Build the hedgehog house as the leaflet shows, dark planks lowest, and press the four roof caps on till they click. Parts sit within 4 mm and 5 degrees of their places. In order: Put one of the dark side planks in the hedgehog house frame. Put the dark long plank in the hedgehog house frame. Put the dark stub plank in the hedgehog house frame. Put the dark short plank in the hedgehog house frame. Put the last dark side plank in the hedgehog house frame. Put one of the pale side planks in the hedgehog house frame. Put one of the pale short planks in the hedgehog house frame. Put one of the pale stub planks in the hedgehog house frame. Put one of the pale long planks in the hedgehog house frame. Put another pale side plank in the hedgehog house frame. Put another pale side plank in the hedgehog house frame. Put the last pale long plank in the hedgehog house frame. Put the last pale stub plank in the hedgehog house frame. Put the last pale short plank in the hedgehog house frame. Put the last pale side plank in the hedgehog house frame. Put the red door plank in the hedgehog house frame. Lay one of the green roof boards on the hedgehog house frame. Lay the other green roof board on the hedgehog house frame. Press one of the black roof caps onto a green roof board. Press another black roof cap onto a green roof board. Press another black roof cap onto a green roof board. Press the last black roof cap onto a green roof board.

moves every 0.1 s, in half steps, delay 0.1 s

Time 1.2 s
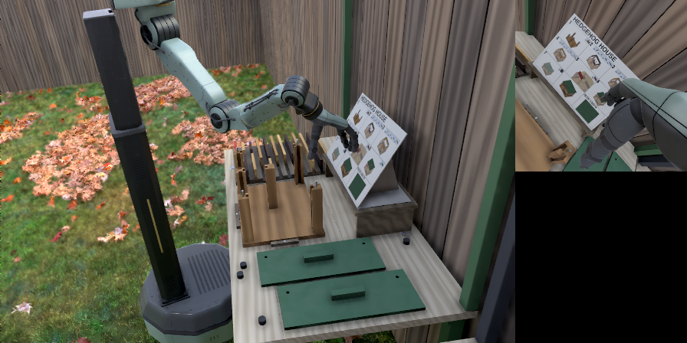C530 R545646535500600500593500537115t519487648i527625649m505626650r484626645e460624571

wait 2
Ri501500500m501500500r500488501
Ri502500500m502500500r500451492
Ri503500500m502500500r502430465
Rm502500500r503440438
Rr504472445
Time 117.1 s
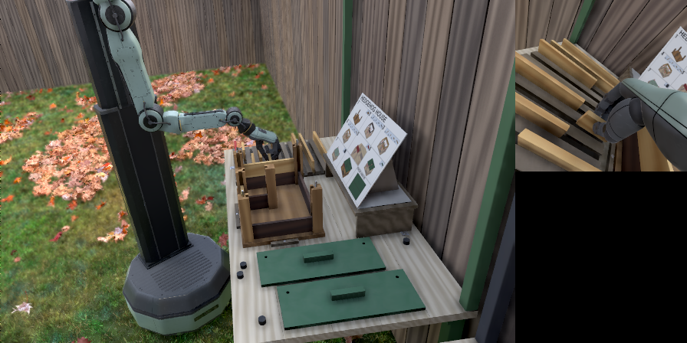C530 R493702647507600501599493508006t519543648i531568650m508568649r487549574e375639626

R495416463498522502500t503528489r500500497
R494412455498528502500r500501497
R495412449498530500500
R494422445498534500500m499486493r500501497
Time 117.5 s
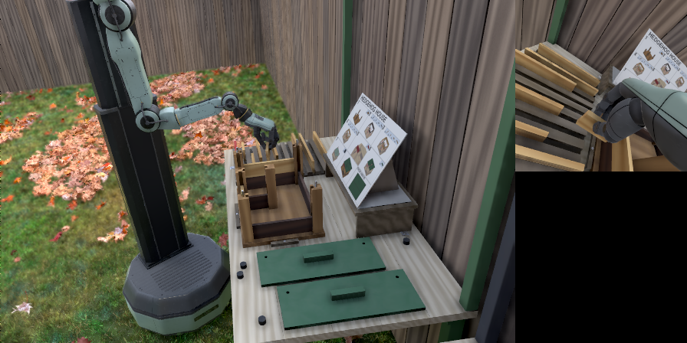C530 R492685639507600499599493492006t519543648i531568650m508568649r487549571e373639625

R492438442498536502500
R494454441498536502500
R494468441496536501500r500501498
R494478441496536501500
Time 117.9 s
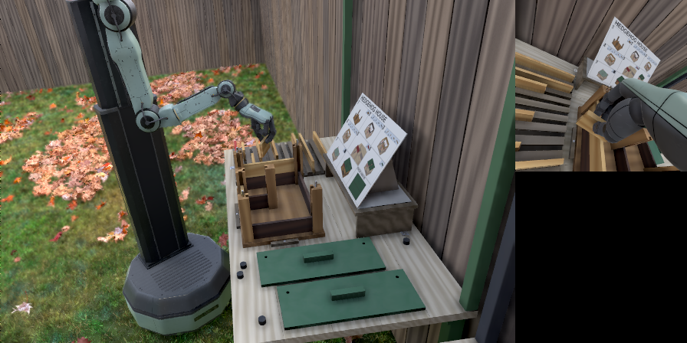C530 R490672624506600496592493462006t519543648i531568650m508568649r487550568e374639625

R494480441498536502500
R494480439497538504500
R494480441497538504500
R494480441496536501500
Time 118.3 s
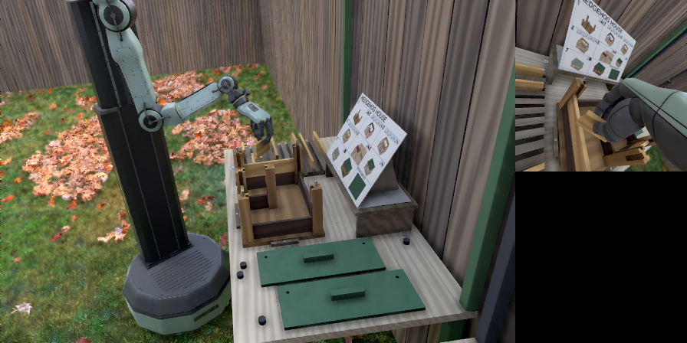C530 R488668612504600494580493441006t519543648i531568650m508568649r487551567e377639625

R494482441496536501500
R494480441498536502500
R494480439497536504500
R494480439497536504500
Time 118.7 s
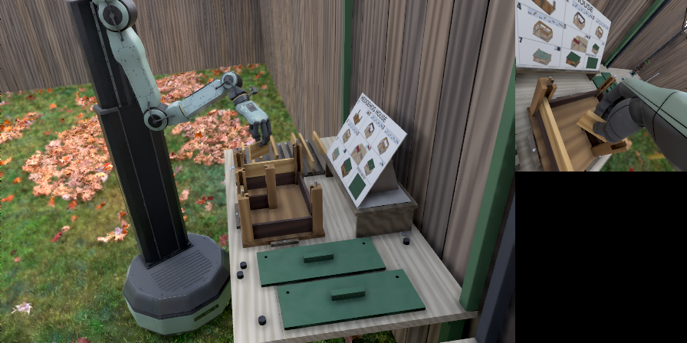C530 R486664599501600492561493421006t519543648i531568650m508568649r487551567e382638625

R494480441498536502500
R494480441498536502500
R492480440497536504500
R494480441497534504500
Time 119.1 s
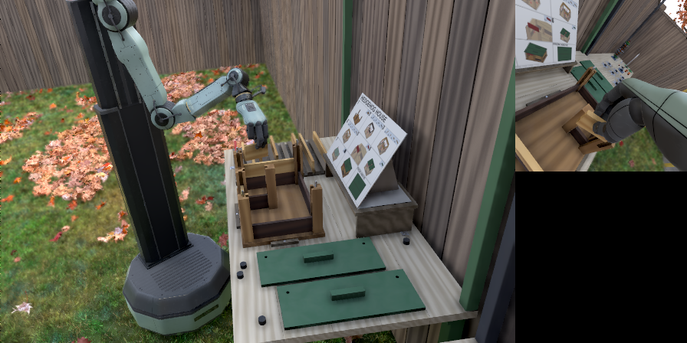C530 R485659585497600492537493407006t519543648i531568650m508568649r487551567e391637623

R495482445498532502500
R496486455500526502500
R496490467500520502500
R498494484
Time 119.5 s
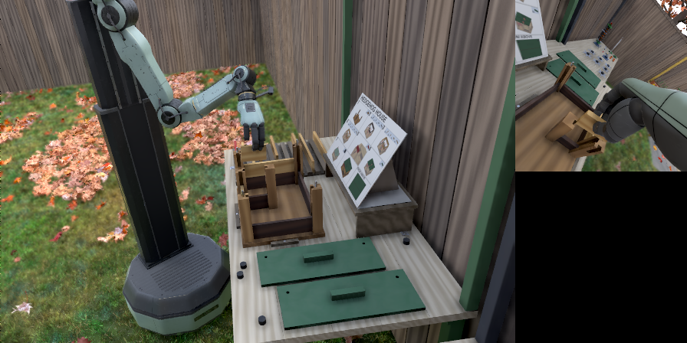C530 R483656574494600493515494401006t519543648i531568650m508568649r487551567e399634620

hold
hold
hold
R502514500502502500500
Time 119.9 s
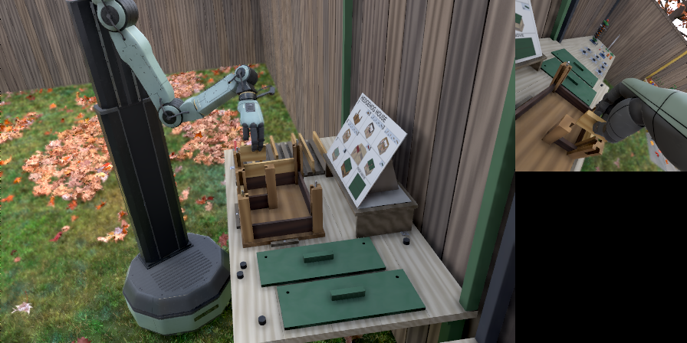C530 R483655573493599492513493401006t519543648i531568650m508568649r487551567e401634619

R502528500504504501500
R500528500
R500524500
R500522500
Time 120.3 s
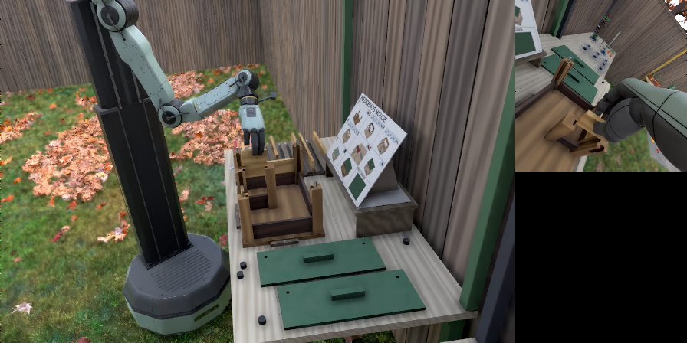C530 R483661573493600494511495401006t519543648i531568650m508568649r487551567e400634619

R500520500
R504514501
R506508501
R500506500501500496500
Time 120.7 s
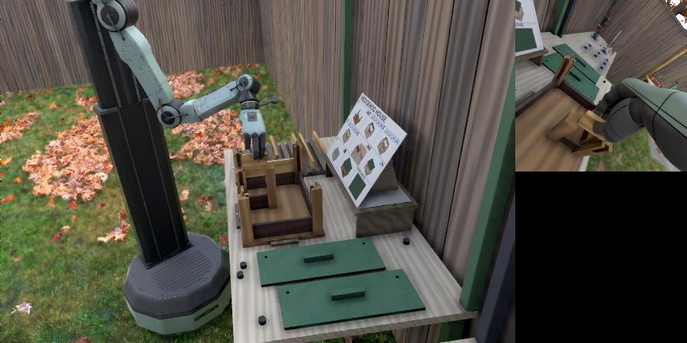C530 R484665573493600494511495401006t519543648i531568650m508568649r487551567e400634619

R494506499501500490500
R492510499502500488500
R494512499501500490500
R496520499501500494500
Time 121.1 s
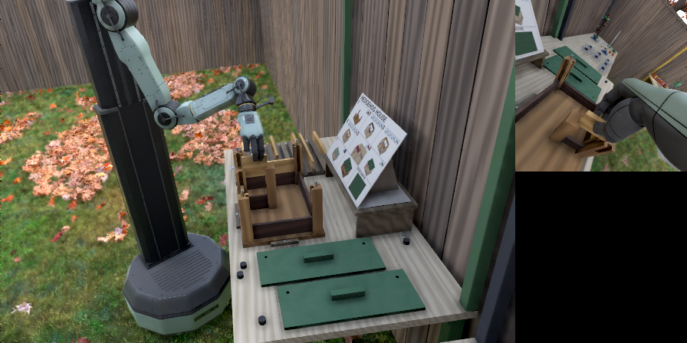C530 R483667573500600495511495401006t519543648i531568650m508568649r487551567e395636620

R498526500
R498518500
hold
hold
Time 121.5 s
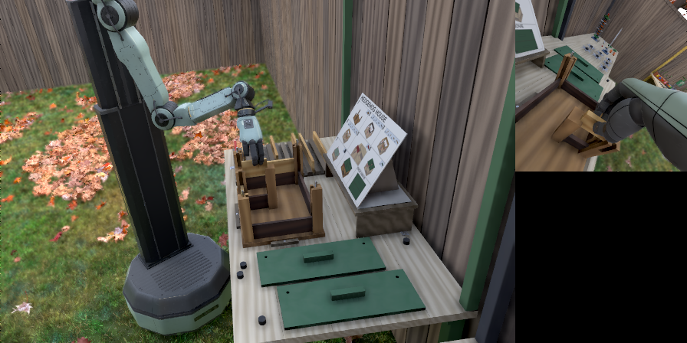C530 R483670573501600495511495401006t519543648i531568650m508568649r487551567e393636620

hold
R500520500
R500542500
R500560500
R500570500
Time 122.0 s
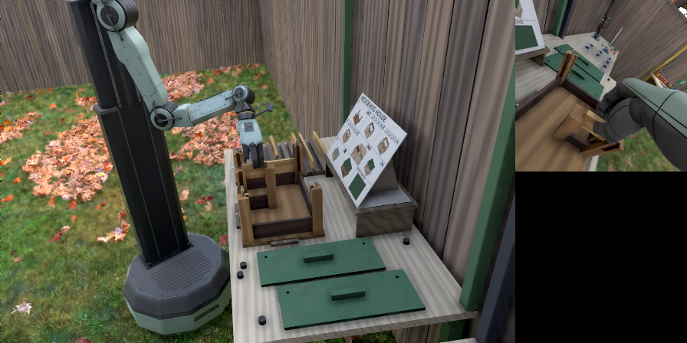C530 R483677573501600495510495401006t519543648i531568650m508568649r487551567e391637620

R500570500
R500562502t502521492i498489496m499490495
R498548502t501507498i499496499m500496499
R498532500t500499500i500501500m500501500
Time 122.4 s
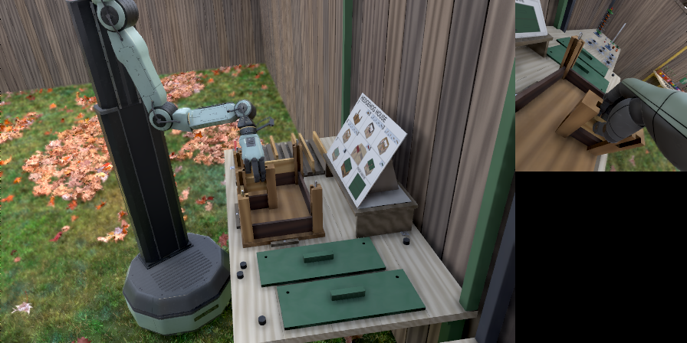C530 R483690573500600495510495401006t519543648i531568650m508568649r487551567e390637621

R500516500
Ri500501500
Rt500499500m500501500
Rt500498500i500502500m500502500
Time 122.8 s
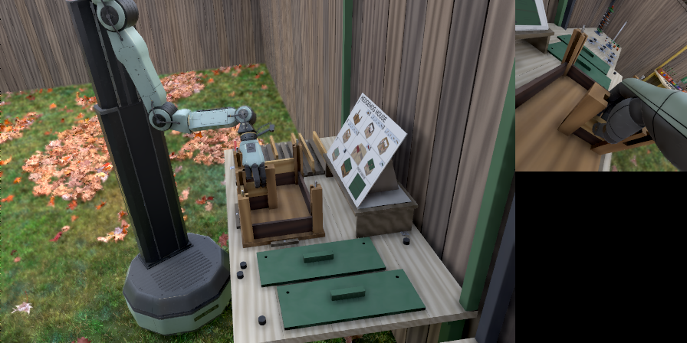C530 R483694573501600495510495401011t519541648i531570650m508571650r487551567e390637621

R500496500i500502499
R500480500
R500458500i500501500m500501500r500498505
R500430500r500499506
R501410504500498500500r500500508
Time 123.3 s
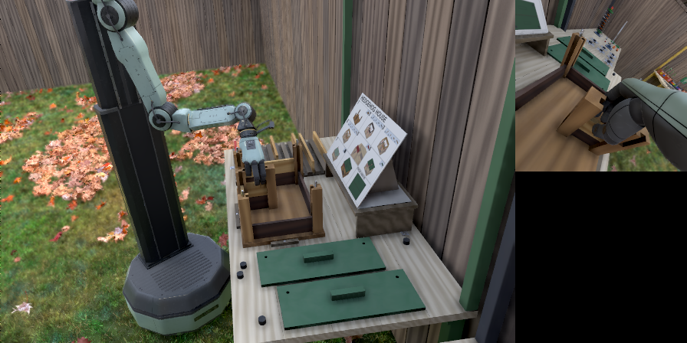C530 R483690573501600495511495401014t519539648i531572649m508572650r487550568e390637621

R513408520500492500500r500499507
R527420538500484502500r500499506
R544446563500474502500r500499504
R555474582500466500500
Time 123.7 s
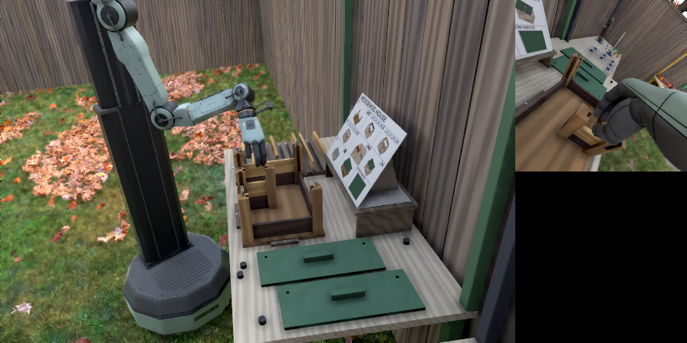C530 R486671577501600495517495402014t519539648i531572650m508573650r487549578e393636621

R560486589500464500500
R560488589500464500500
R560490589500462500500
R560492591500462498500
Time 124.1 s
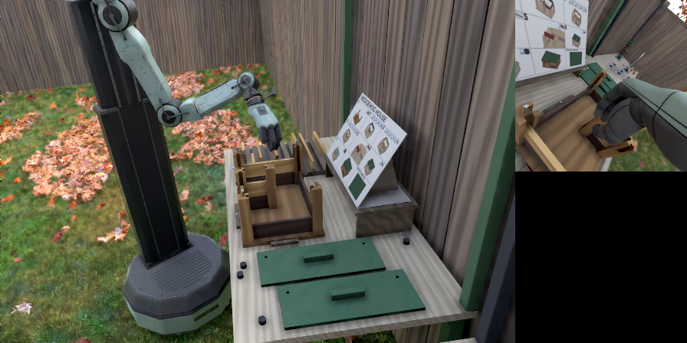C530 R500666599502600495546494411014t519539648i531572650m508573650r487549580e399634626

R560490591502462498500
R560492589502462498500
R560496589500462498500
R560504589500462498500
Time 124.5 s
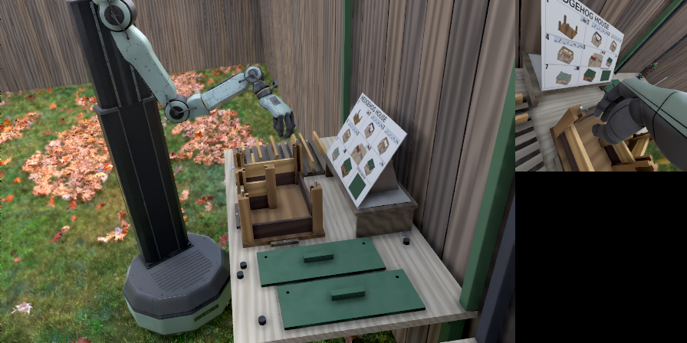C530 R514664619504600495569494428014t519539648i531572650m508573650r487549580e406632630

R560512589502462498500
R560518589502464498500
R560522589502464498500
R559524587500462498500
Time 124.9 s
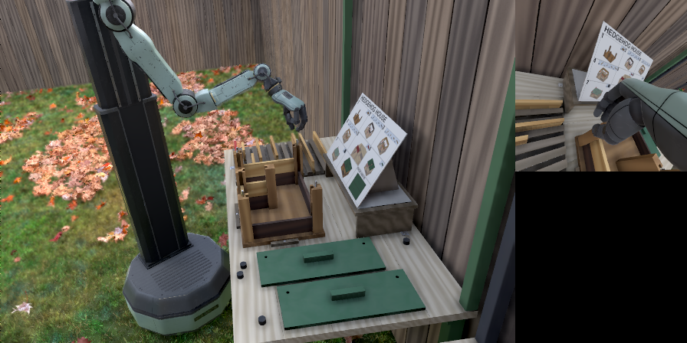C530 R526666636505600496585494448014t519539648i531572650m508573650r487549580e412629634

R559524587500462498500
R559524587502464498500
R559524587502464498500
R557524585502464498500
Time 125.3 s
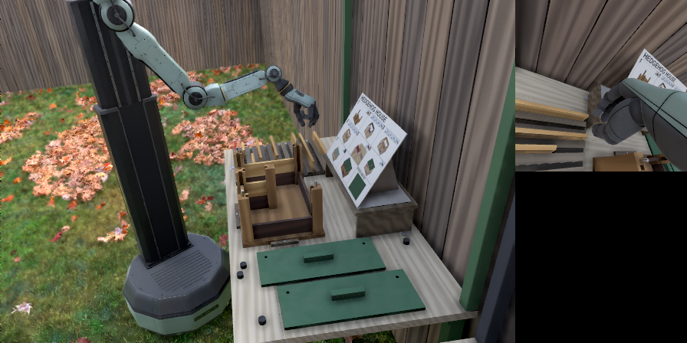C530 R541672659505600498597494477014t519539648i531572650m508573650r487549580e426620641

R550520576502468498500
R544516563503474496500
R541516556503476496500
R534514549502478498500
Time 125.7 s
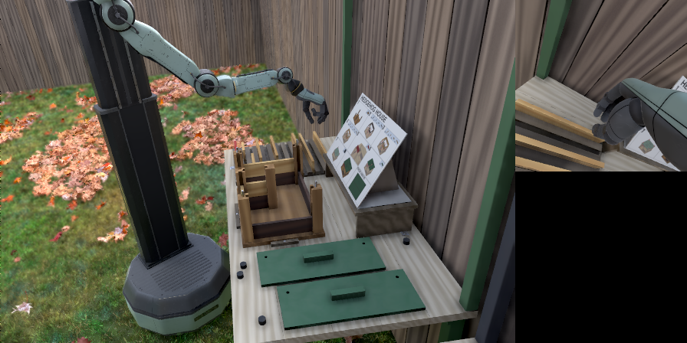C530 R552676675506600499600494500014t519539648i531572650m508573650r487549580e437609646

R527510540502484498500
R515506522502490498500
R505502505
hold
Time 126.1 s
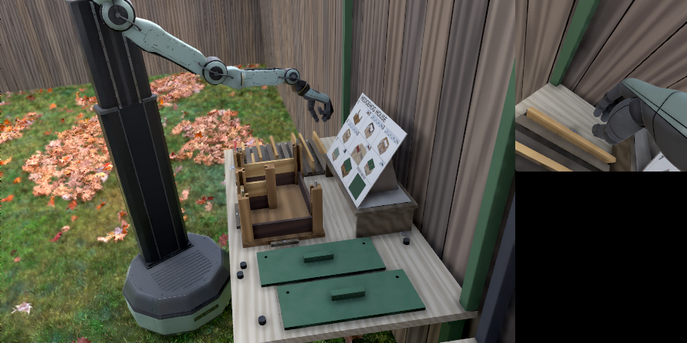C530 R557678682507600500599493511014t519539648i531572650m508573650r487549580e443602648

hold
hold
hold
R500504500
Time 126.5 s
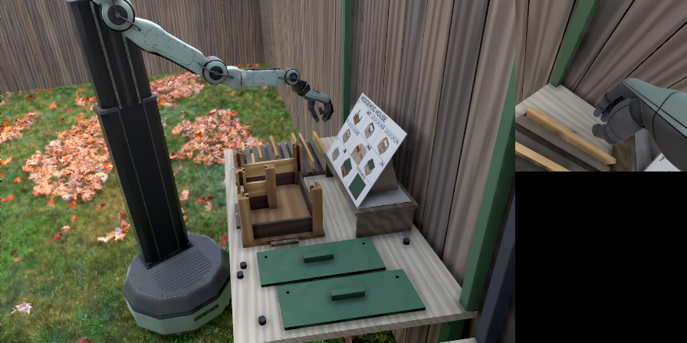C530 R557678682507600501599493511014t519539648i531572650m508573650r487549580e443602648

R498514500e500510500
R498526500e500528500
R500538500e500538500
R502546500e504536503
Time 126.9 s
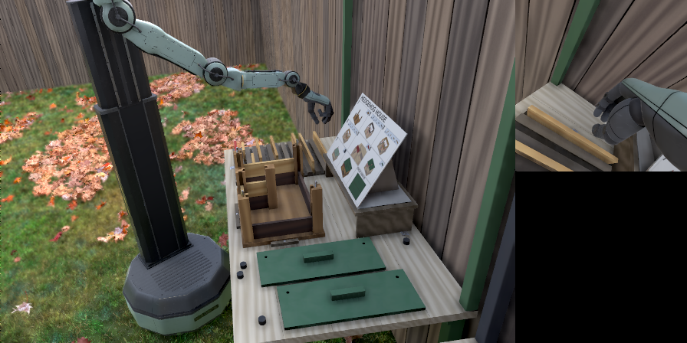C530 R556683682507600501599493511014t519539648i531572650m508573650r487549580e443607648

R502548500e506534503
R500544500e502538500
R500538500e500542500
R500538500e500540500
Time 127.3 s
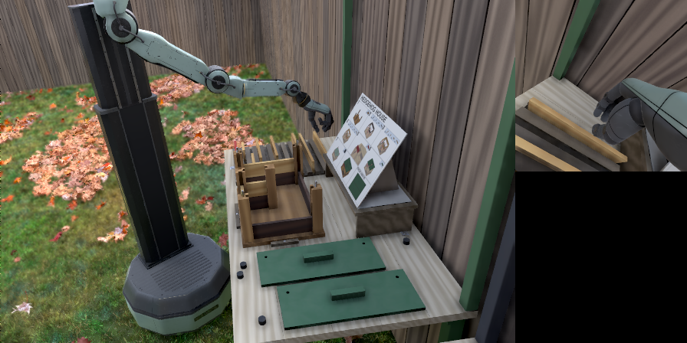C530 R556692682507600501599493511014t519539648i531572650m508573650r487549580e444613649

R500536500e498540500
R500538500e500540500
R500538500e500540500
R500538500e500540500
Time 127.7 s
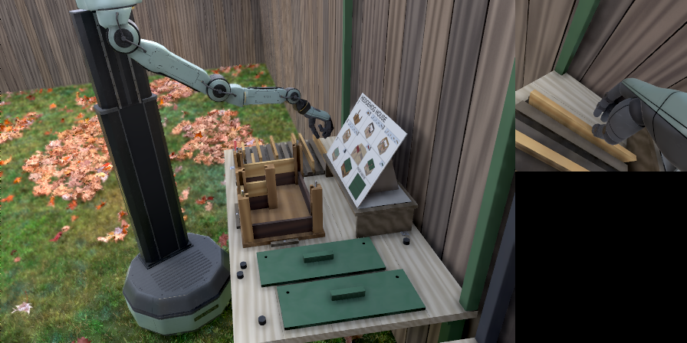C530 R556702682507600501599493511014t519539648i531572650m508573650r487549580e444624649

R498538500e500540500
R498536500e500540500
R500530500e498542500
R500520500e496538499
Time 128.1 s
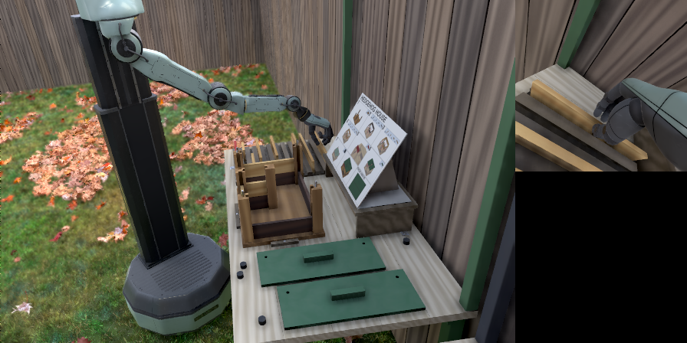C530 R556710682507600501599493511014t519539648i531572650m508573650r487549580e444633648

Re498520500
hold
hold
hold
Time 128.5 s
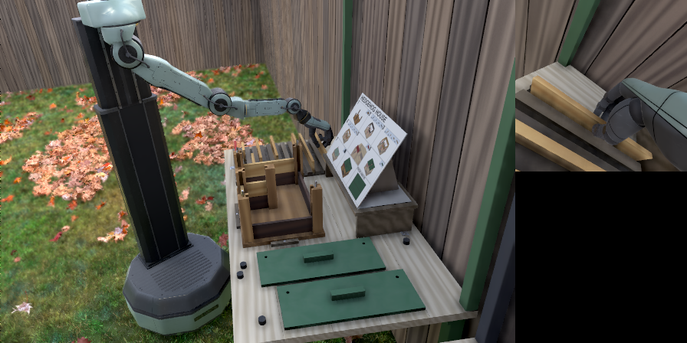C530 R557712682507600501599493511014t519539648i531572650m508573650r487549580e443636648

hold
Rt500501500i500498500m500498500
Rt500504500i500496500m500495500
Ri500496500m500495500
R500502500i500495500m500495500
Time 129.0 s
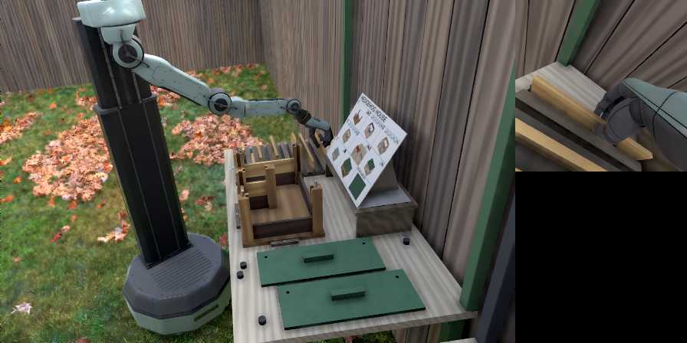C530 R556712682507600501599493511011t519540648i531571650m508571650r487549580e443636648

Rt501504499i499498499m500497499
R498500498t502516495i498493497m499493496r500500497
R498486498t503527489i497489495m499489493r500500496
R500468500t504529488i498487495m499487493
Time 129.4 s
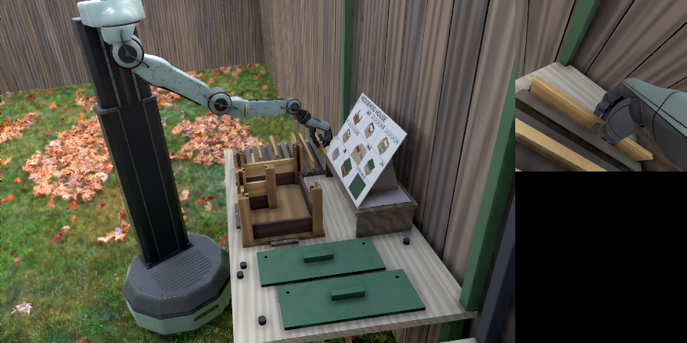C530 R556712682507600501599493511007t519542648i530568649m508568650r487549578e443637648

R502448500i498486495m499486493r500500497
R500434500r500500497
R498416498r500500497
R499402496r500500497
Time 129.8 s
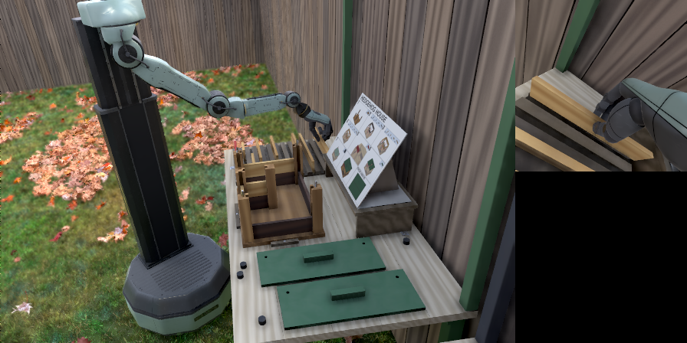C530 R556702682507600501599492511006t520543648i531568650m509568649r487549574e441639647

R499392494r500501497
R499390492
R499392492r500501497
R497394490
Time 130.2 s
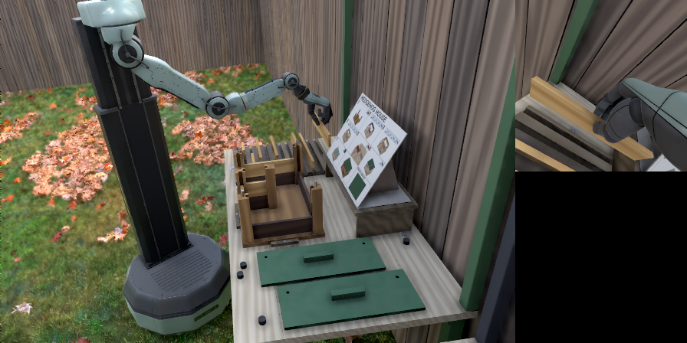C530 R556679680508600501599492511006t520543648i531568650m509568649r487550571e441639647

R492406469
R486424442498500502500r500502498
R479456416
R475480400
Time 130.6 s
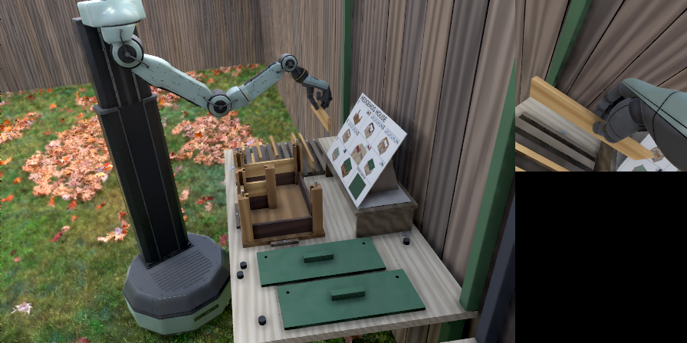C530 R553658671508600500599492511006t520543648i531568650m509568649r487551568e443638642

R474492393
R474494393498500502500
R472496393
R472494395
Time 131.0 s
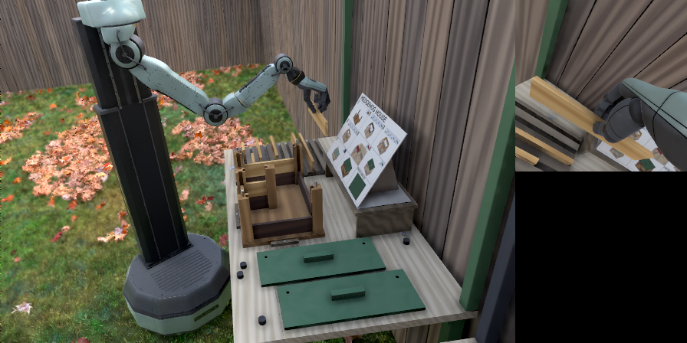C530 R547656648507600499599493511006t520543648i531568650m509568650r487552567e439644631

R472494395
R474494395498500500500
R474494395
R472492395498500502500
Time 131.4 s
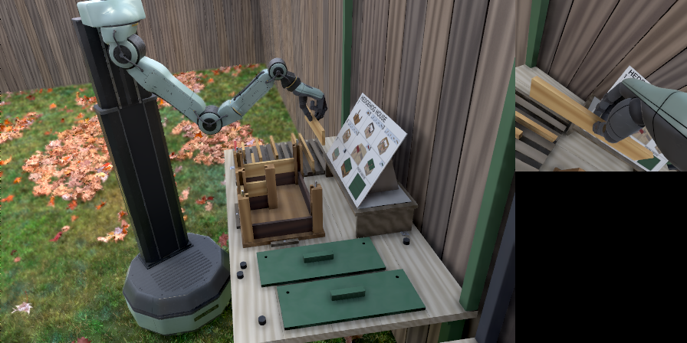C530 R541654625508600499599492511006t520543648i531568650m509568650r487552567e435648619

R472494395498500502500
R472494395
R472494397498500502500
R474492397
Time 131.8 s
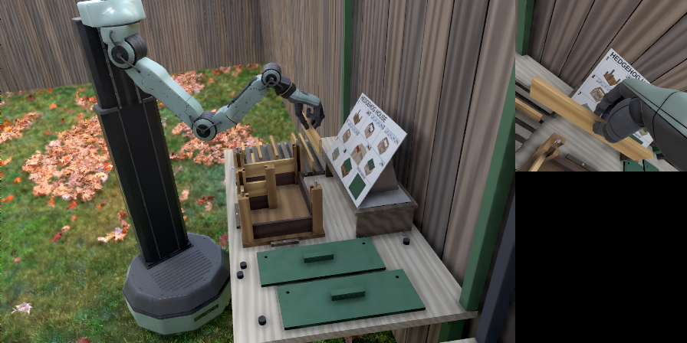C530 R535653601508600498599493511006t520543648i531568650m509568650r487552567e433648608

R473494399498500500500
R475498406
R480504425498502500500
R487508448
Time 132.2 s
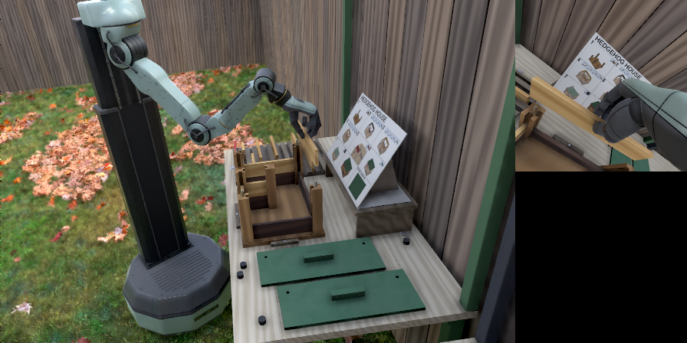C530 R529653579508600497599493511006t520543648i531568650m509568650r487552567e430648599

R493506475498500502500
hold
R500498502
hold
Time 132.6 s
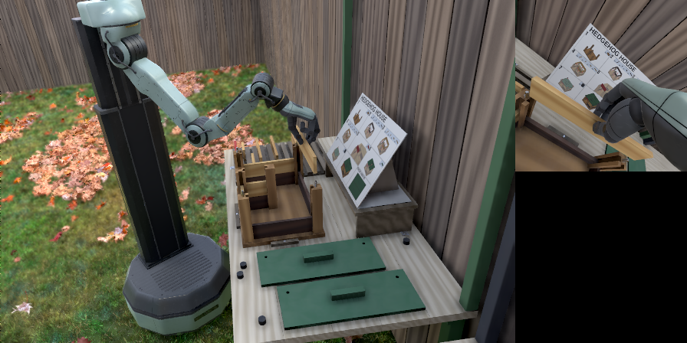C530 R528654574507600496599493511006t520543648i531568650m509568650r487552567e430647597

R500502500
R500514500502500500500
R500528500504502501500
R500532500
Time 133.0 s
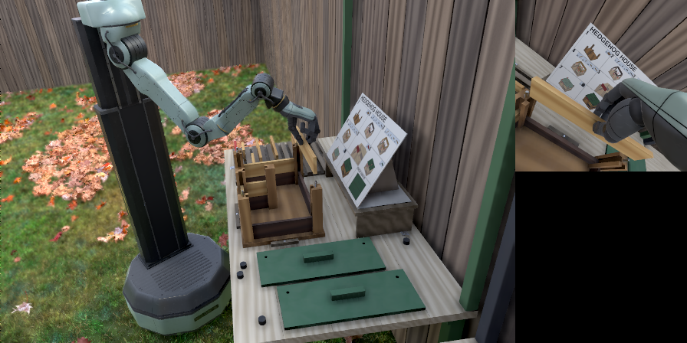C530 R528656574507600497599493511006t520543648i531568650m509568650r487552567e429649597

R500530500
R500524500
R500520502
R499512504
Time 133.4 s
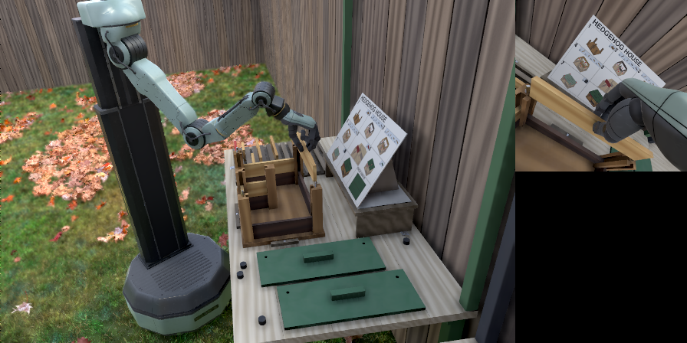C530 R528662574507600497599494510006t520543648i531568650m509568650r487552567e427650598

R499508506
R499508504504500501500
R498512498506500501500
R499516496506500501500
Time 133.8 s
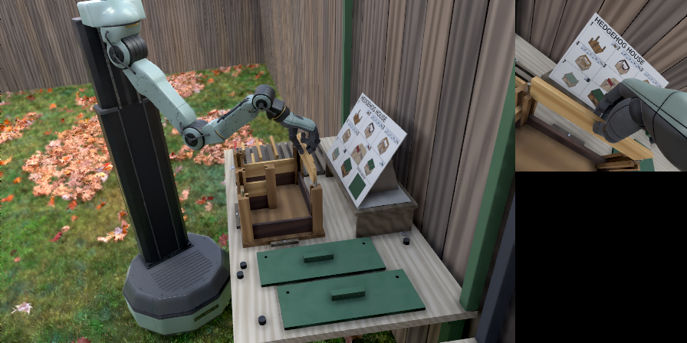C530 R528665575507600498599494510006t519543648i531568650m509568649r487552567e426651599

R501516496506500501500
R500518498
R500520498
R498514498
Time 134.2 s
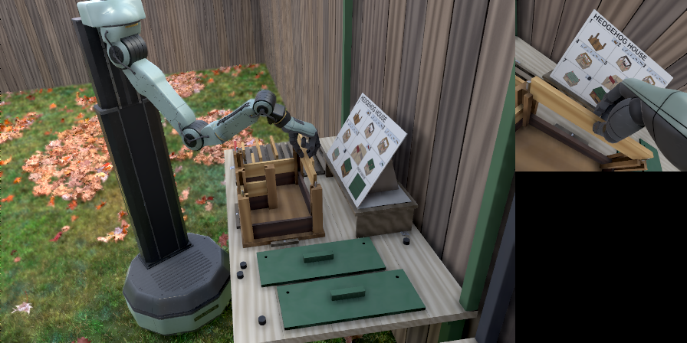C530 R528669574506600502599494510006t519543648i531568650m509568650r487552567e425652598

hold
hold
hold
R500518500
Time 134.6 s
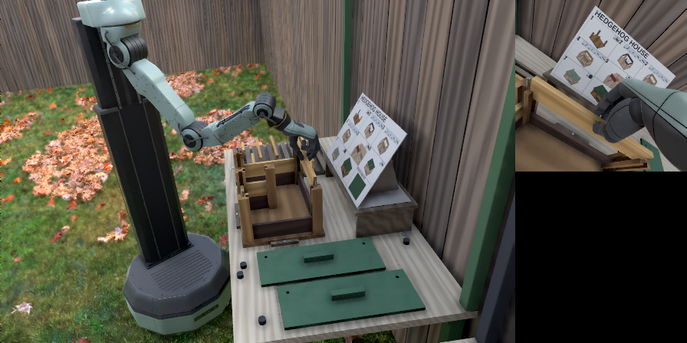C530 R528670574506600502599494510006t520543648i531568650m509568650r487552567e424652598

R500540500
R500560500
R500570500
R498572500
